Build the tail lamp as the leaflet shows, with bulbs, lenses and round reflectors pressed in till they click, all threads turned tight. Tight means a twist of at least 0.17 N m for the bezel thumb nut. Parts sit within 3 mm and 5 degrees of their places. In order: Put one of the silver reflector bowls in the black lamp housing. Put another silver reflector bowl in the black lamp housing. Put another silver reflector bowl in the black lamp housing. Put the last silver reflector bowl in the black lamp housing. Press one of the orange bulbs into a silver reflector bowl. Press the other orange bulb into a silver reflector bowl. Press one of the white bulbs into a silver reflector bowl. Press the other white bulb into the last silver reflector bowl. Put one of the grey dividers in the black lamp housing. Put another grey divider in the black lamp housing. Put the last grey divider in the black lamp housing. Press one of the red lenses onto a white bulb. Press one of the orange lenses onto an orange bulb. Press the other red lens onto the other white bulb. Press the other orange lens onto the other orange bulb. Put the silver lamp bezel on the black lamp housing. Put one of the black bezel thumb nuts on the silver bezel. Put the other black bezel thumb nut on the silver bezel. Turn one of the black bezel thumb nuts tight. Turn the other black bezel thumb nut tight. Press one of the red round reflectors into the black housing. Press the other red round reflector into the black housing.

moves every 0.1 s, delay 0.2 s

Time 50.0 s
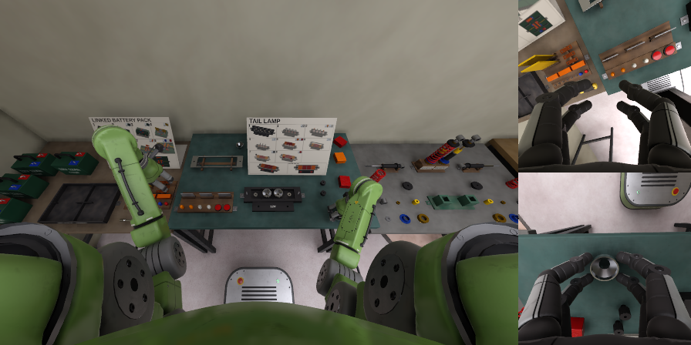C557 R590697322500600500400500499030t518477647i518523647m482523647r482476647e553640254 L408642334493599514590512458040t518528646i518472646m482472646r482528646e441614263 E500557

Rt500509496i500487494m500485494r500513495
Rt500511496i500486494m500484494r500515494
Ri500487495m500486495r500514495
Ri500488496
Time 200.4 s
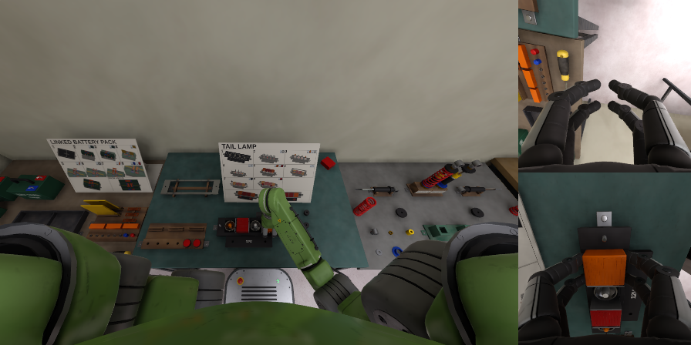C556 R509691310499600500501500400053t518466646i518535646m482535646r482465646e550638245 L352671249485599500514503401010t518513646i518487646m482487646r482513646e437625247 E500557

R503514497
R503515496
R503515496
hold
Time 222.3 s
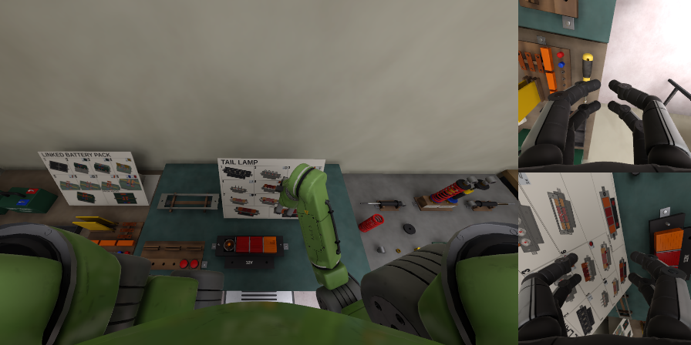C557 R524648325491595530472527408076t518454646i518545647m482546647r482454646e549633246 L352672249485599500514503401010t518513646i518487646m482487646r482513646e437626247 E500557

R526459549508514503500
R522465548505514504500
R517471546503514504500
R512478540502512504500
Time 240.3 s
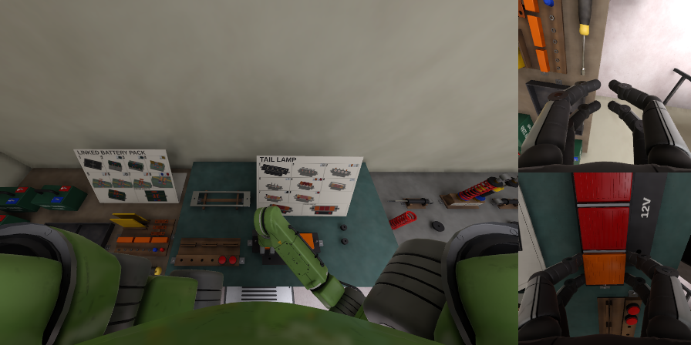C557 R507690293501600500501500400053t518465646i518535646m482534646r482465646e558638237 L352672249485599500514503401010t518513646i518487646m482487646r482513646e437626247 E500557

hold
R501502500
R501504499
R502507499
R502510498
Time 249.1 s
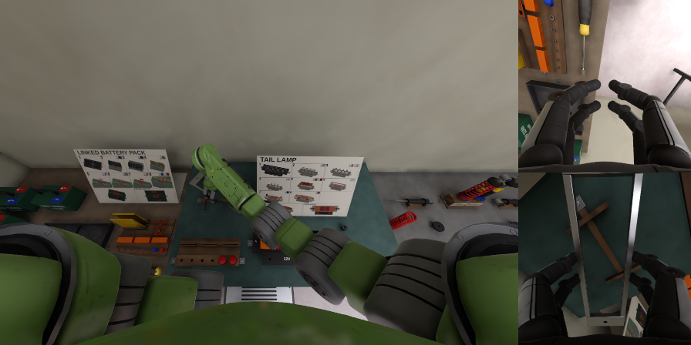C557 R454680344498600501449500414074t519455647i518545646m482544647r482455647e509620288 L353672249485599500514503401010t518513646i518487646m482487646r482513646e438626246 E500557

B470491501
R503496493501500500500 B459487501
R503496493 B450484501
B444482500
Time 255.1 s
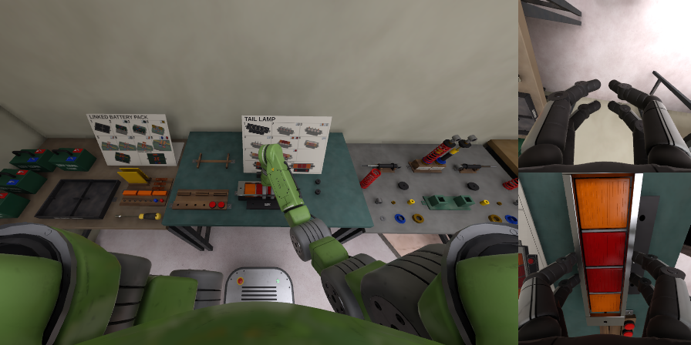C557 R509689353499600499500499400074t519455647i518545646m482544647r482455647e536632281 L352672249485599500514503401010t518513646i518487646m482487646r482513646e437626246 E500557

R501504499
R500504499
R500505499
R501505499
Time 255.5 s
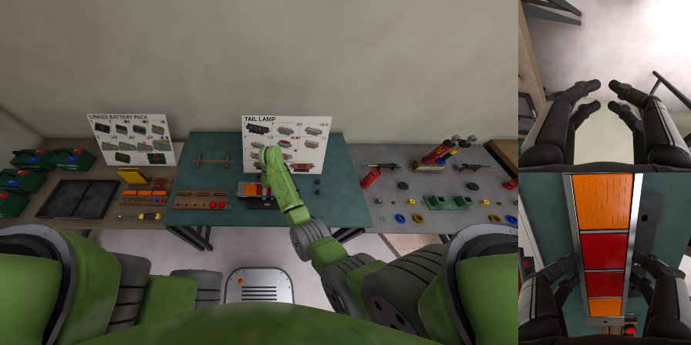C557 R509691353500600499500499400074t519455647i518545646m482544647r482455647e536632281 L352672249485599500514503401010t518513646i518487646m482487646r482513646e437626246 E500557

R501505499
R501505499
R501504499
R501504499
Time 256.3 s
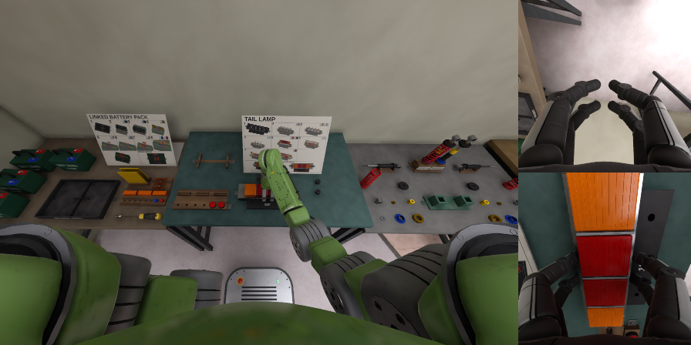C557 R509696353500600499500499400074t519455647i518545646m482544647r482455647e536633281 L352672249485599500514503401010t518513646i518487646m482487646r482513646e437626246 E500557

hold
Rt500513499i500479498m500479498r500522498
R501501499t500499500i500499500m500499500r500500501
Ri500501500m500501500r500499500 L501499499
R501500499t500499500i500501500m500501500r500499500
R501498499t500499500i500501500m500501500r500499500
R501494499t500498500i500502500m500502500r500498500
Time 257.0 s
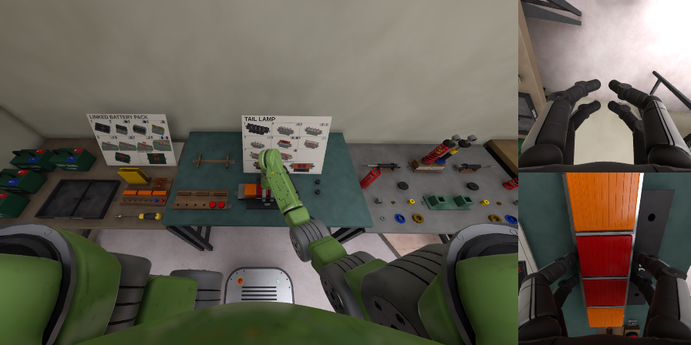C557 R509696353500600499500499400078t519453646i518547646m482547647r482453647e536633281 L352672249485599500514503401010t518513646i518487646m482487646r482513646e437626247 E500557

R501484499t500493500i500507500m500507500r500493500
R501476498t500494500i500506500m500506500r500494500
R501479499t500496500i500504500m500504500r500497500
R501486499
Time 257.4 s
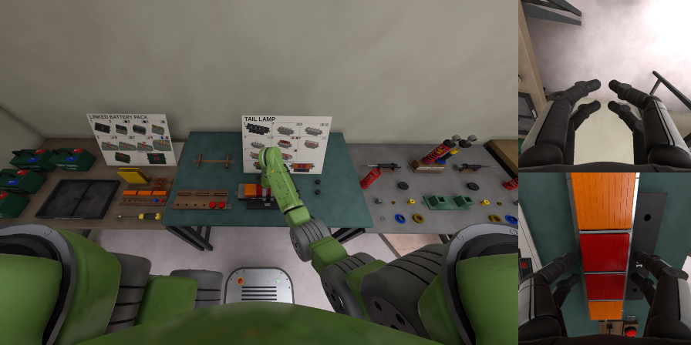C557 R509691353499600499500499400087t519449647i518551647m482551647r482449647e536632281 L352672249485599500514503401010t518513646i518487646m482487646r482513646e437626246 E500557

R501493499
hold
hold
R501499499
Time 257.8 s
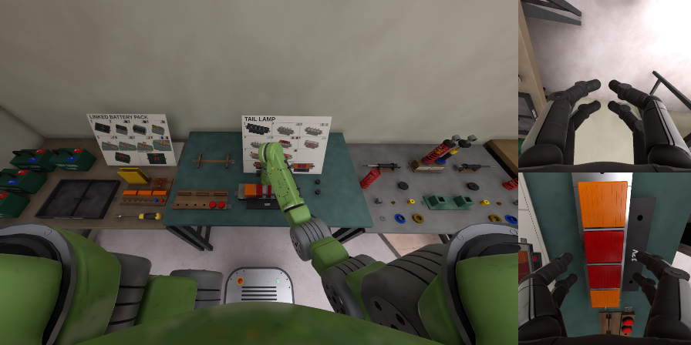C557 R509686353499600499500499400091t519447647i518553647m482553647r482447647e536631281 L352672249485599500514503401010t518513646i518487646m482487646r482513646e437626247 E500557

hold
R503497499500501501500t500509500i500494500m500495500r500504500
R506493501500503501500t500514500i500489500m500489500r500510500
R515490504500509500500t500513500i500488500m500488500r500511500
R527491508500516499500t500506500i500488500m500488500r500511500
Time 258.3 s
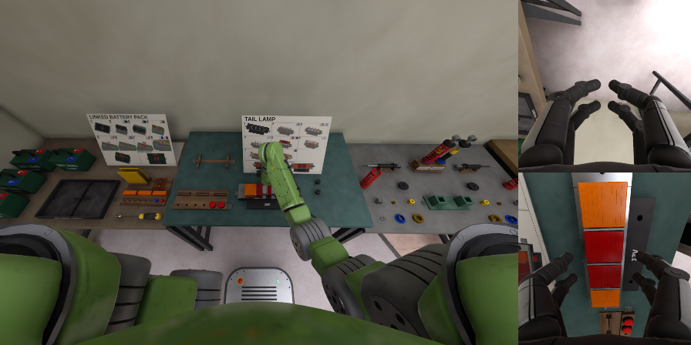C557 R509686353499600499500499400090t519447647i518553647m482553647r482447647e536631281 L352672249485599500514503401010t518513646i518487646m482487646r482513646e437626246 E500557

R541495511500523500500t500502500i500488500m500488500r500511500
R553498515500530500500t500502500i500488500m500488500r500512500
R560499517500534500500t500507500i500488500m500488500r500512500
R563499518500535499500t500512500i500495500m500495500r500506500
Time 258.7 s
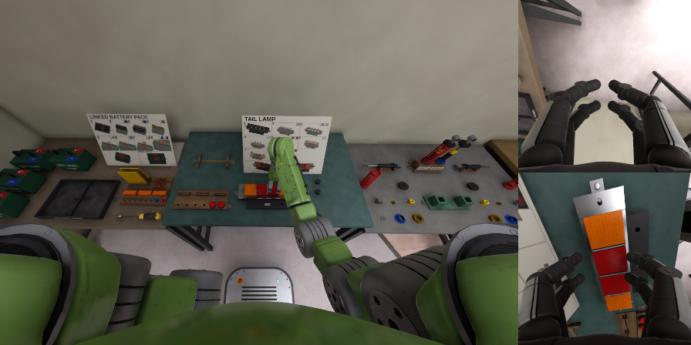C557 R521683356499600499477499403061t519460647i518538647m482538647r482461647e540631283 L352672249485599500514503401010t518513646i518487646m482487646r482513646e437626246 E500557

R564500519500536499500t500511500i500495500m500496500r500506500
R564500519500537499500t500506498i500489497m500489497r500512497
R560500517500535499500t500502500i500498500m500498500r500503500
R552501514500529499500t500507499i500491498m500491498r500510498
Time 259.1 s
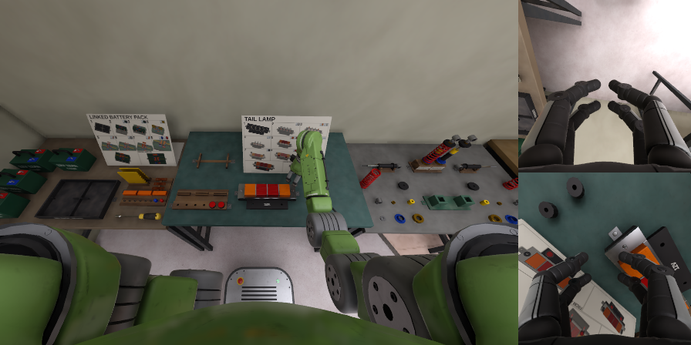C557 R547683364498600499431498428041t519471647i518528647m482528647r482471647e548629288 L352672249485599500514503401010t518513646i518487646m482487646r482513646e437626246 E500557

R540504511500523499500t500501501i500504501m500504501r500496501
R527508508501516499500
R516509504501509499500r500495501
R507506501500504499500
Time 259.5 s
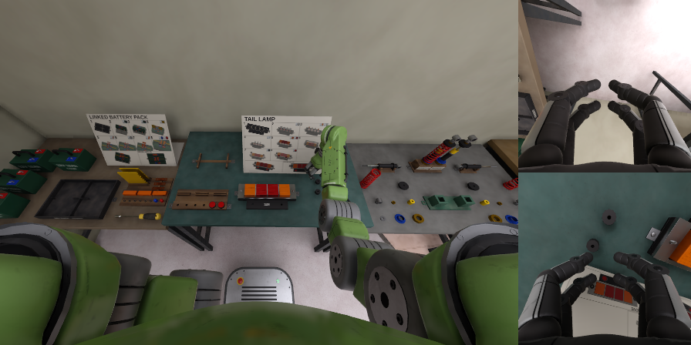C557 R570684371499600499406498466028t519477646i518521645m482521645r482479646e557625296 L352672249485599500514503401010t518513646i518487646m482487646r482513646e437626246 E500557

R501503499
hold
R500500499501500500500
hold
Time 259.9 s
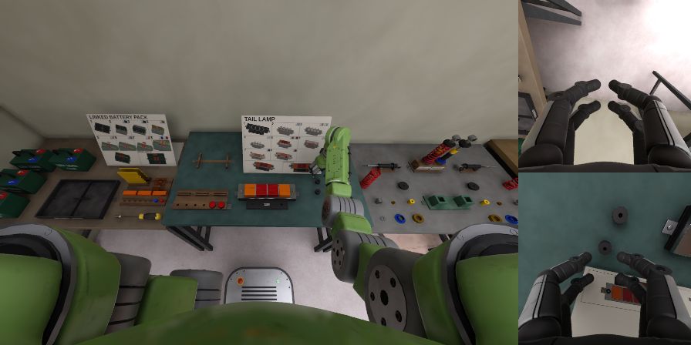C557 R574687372499600499403499474035t519474647i518526646m482526646r482475647e559625297 L352672249485599500514503401010t518513646i518487646m482487646r482513646e437626246 E500557

hold
hold
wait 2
R500505498
R500512498
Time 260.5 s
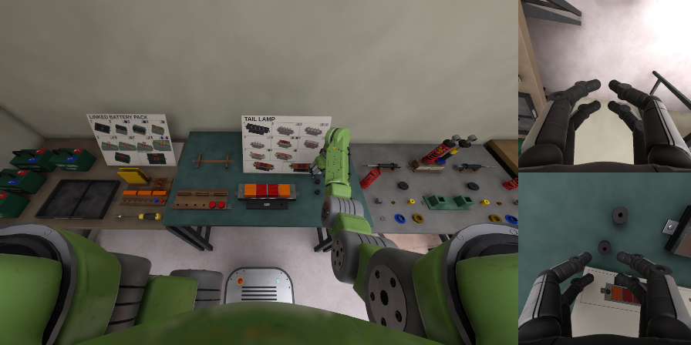C557 R574687373499600500403499474035t519474647i518526646m482526646r482475647e559625297 L352672249485599500514503401010t518513646i518487646m482487646r482513646e437626246 E500557

R500518498
R500520498
R501514499
R501507499
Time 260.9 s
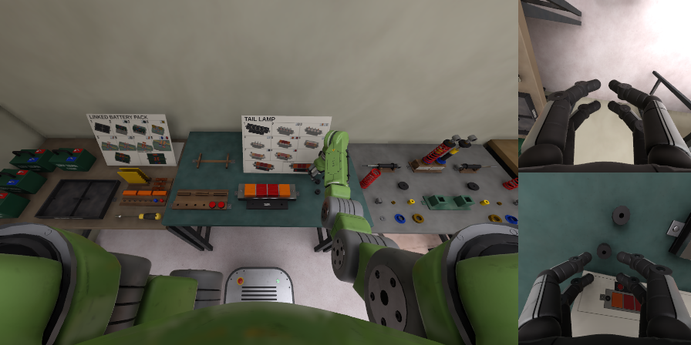C557 R574692372499600500403499474035t519474647i518526646m482526646r482475647e559626297 L352672249485599500514503401010t518513646i518487646m482487646r482513646e437626246 E500557

R500503499
R500501498500500499500
R500499499
hold
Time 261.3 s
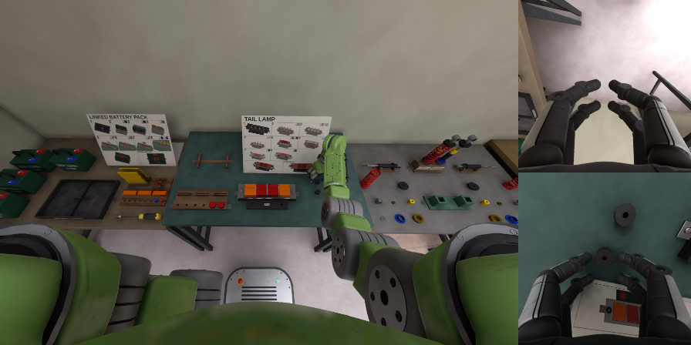C557 R574697372499600500403499474035t519474647i518526646m482526646r482475647e559626297 L352672249485599500514503401010t518513646i518487646m482487646r482513646e437626246 E500557

hold
hold
Rt500506500i500495500m500495500r500506500
Rt500511500i500490500m500489500r500510500
Rt500503499i500496499m500496499r500505499
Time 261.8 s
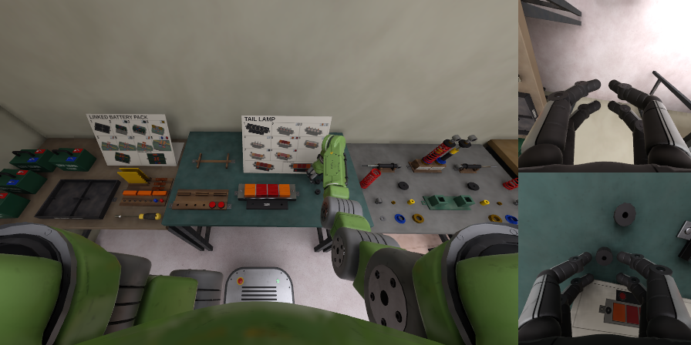C557 R574697372500600500403500474035t519474647i518526646m482526646r482475647e559626297 L352672249485599500514503401010t518513646i518487646m482487646r482513646e437626246 E500557

Rt500506498i500490498m500490498r500510497
Rt500509496i500486495m500487495r500513495
Ri500487496m500488496
hold
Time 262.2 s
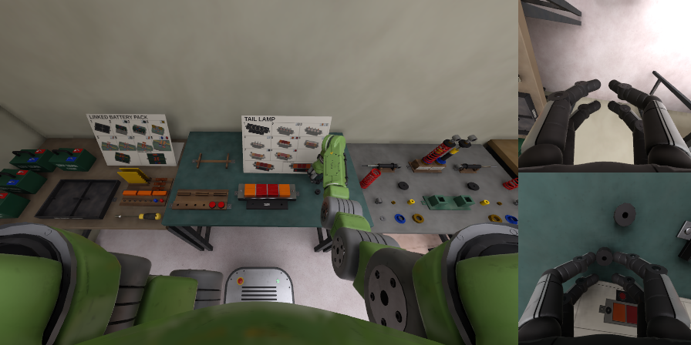C557 R574697372500600500403500474021t519481646i518519646m482516645r482485645e559626297 L352672249485599500514503401010t518513646i518487646m482487646r482513646e437626246 E500557

hold
R500494499i500488496m500499500
R500486499
R501475499500497500500
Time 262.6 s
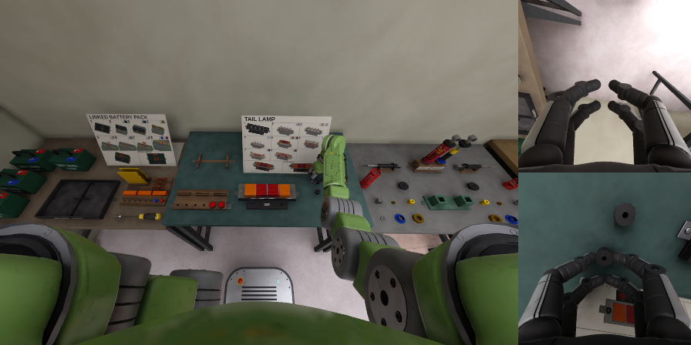C557 R574696372500600500403500474020t519482646i518518646m482508642r482493642e559626297 L352672249485599500514503401010t518513646i518487646m482487646r482513646e437626246 E500557

R497466498500495500500
R480466495500491500500
R459472492500486500500
R443484489500483500500
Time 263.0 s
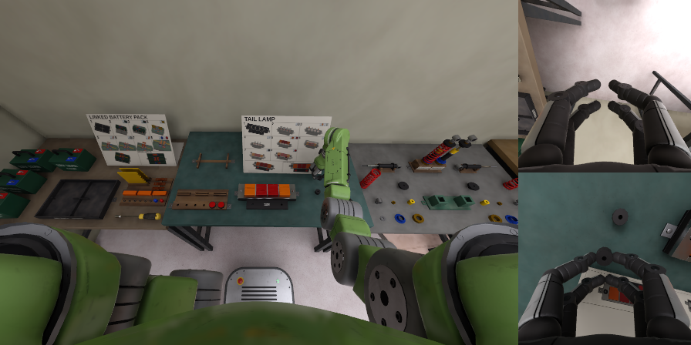C557 R573687372500600500404500471020t519482646i518518646m482508642r482493642e558625296 L352672249485599500514503401010t518513646i518487646m482487646r482513646e437626246 E500557

R434495488499483500500
R430500487499482500500
R430500487499482501500
R432500486499483501500
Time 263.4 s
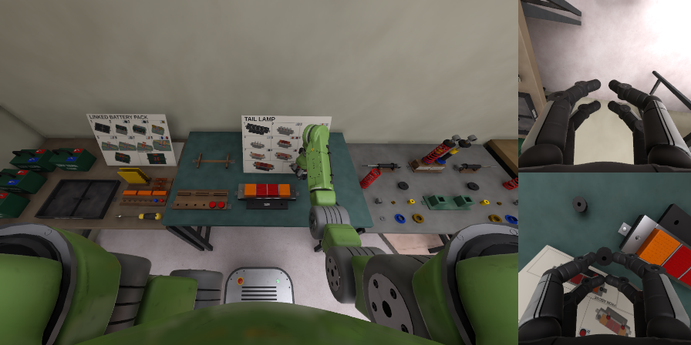C557 R547679368501600500415501447020t519482646i518518646m482508642r482493642e549627292 L352672249485599500514503401010t518513646i518487646m482487646r482513646e437626246 E500557

R432500486500483501500
R432500487500482501500
R432500487500482501500
R431500487500482501500
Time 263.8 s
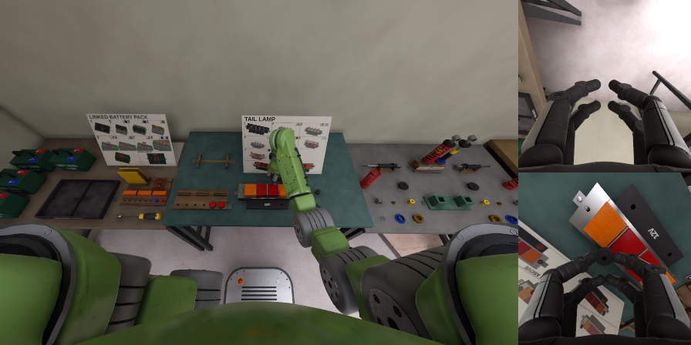C557 R517679362501600500432501426020t519482646i518518646m482508642r482493642e538628288 L352672249485599500514502401010t518513646i518487646m482487646r482513646e437626246 E500557

R433500487500483501500
R441501489500485501500
R452503490500488501500
R466507493500491501500
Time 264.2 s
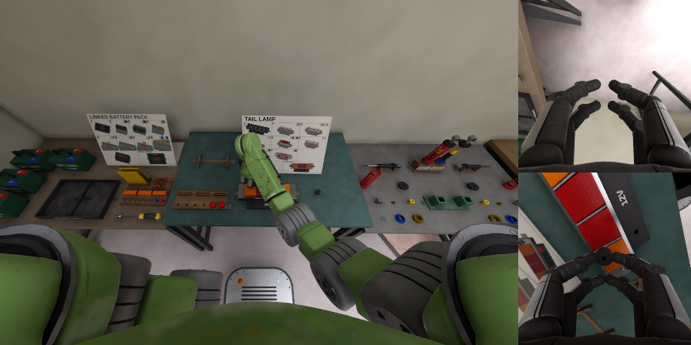C557 R487680357501600500454500411020t519482646i518518646m482508642r482493642e526625290 L352672249485599500514502401010t518513646i518487646m482487646r482513646e437626246 E500557

R478510495500494501500
R490509497
R498506499501499501500
hold
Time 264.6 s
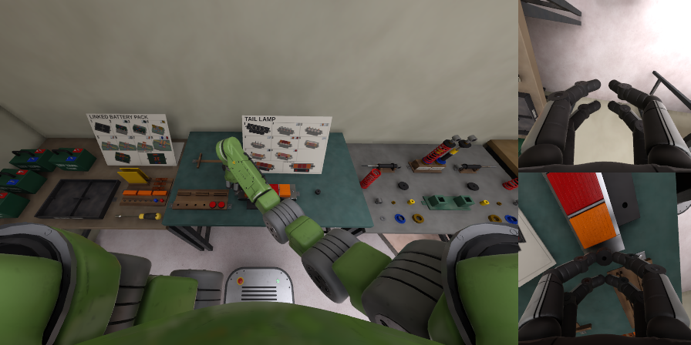C557 R473683354501600499465500406020t519482646i518518646m482508642r482493642e518622291 L353672249485599500514503401010t518513646i518487646m482487646r482513646e438626246 E500557

hold
R501499499
hold
hold
hold
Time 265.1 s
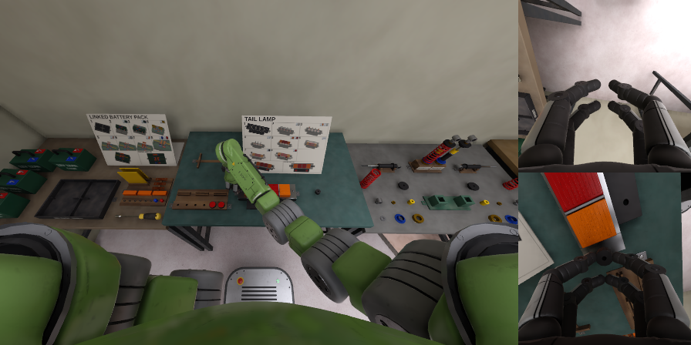C557 R473685354501600500466500406020t519482646i518518646m482508642r482493642e517622291 L352672249485599500514503401010t518513646i518487646m482487646r482513646e438626246 E500557

hold
R502500499
R502502500
R502503500
R501504500
R501505499
R501504499
